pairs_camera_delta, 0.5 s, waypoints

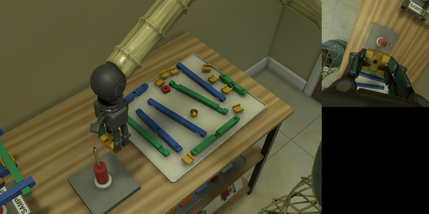R -138 88 1055, -4 65 76, -72 -55 42, 55. Base. Camera 1147, 0 -63 -78

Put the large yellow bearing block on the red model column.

position x=-55 y=-16 z=-46 rotation rx=+1.0 ry=+6.1 rz=+3.7 grip=-9
